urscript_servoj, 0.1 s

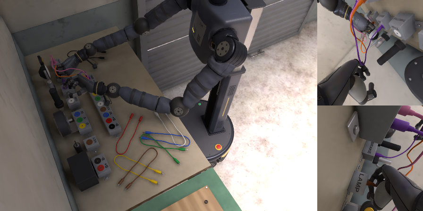R joints 49 8 -25 34 102 -15 -152, 831 -189 54, 89 -26 -37, 32 94 11, 0, tips 14 38 104, 18 58 107, 7 45 63, -10 43 56, -22 42 51. L joints 38 9 -35 72 -34 -9 -34, 772 77 202, 95 27 13, -27 96 0, 11, tips 17 -28 107, 17 -65 108, 7 -43 74, -10 -40 66, -21 -39 59. Torso joints 758. Base. Camera 567 949 1214, -15 -55 -82, -96 27 0
servoj([0.8616, 0.1470, -0.4354, 0.5863, 1.7726, -0.2618, -2.6481]) # right
rq_move(255) # right
set_thumb([0.014, 0.038, 0.104]) # right
set_index([0.018, 0.058, 0.107]) # right
set_middle([0.007, 0.045, 0.063]) # right
set_ring([-0.010, 0.043, 0.056]) # right
set_little([-0.022, 0.042, 0.051]) # right
servoj([0.6717, 0.1657, -0.6071, 1.2554, -0.5938, -0.1523, -0.5866]) # left
rq_move(226) # left
set_thumb([0.017, -0.028, 0.107]) # left
set_index([0.017, -0.065, 0.108]) # left
set_middle([0.007, -0.043, 0.074]) # left
set_ring([-0.010, -0.040, 0.066]) # left
set_little([-0.021, -0.039, 0.059]) # left
set_torso([0.758])
set_base([0.000, 0.000, 0.0000])

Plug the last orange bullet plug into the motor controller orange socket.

servoj([0.8773, 0.1088, -0.3387, 0.4859, 1.8332, -0.3016, -2.8191]) # right
set_thumb([0.023, 0.066, 0.082]) # right
set_index([0.026, 0.028, 0.083]) # right
set_little([-0.021, 0.042, 0.051]) # right
rq_move(227) # left
set_middle([0.007, -0.044, 0.075]) # left
set_base([0.000, 0.000, 0.0001])
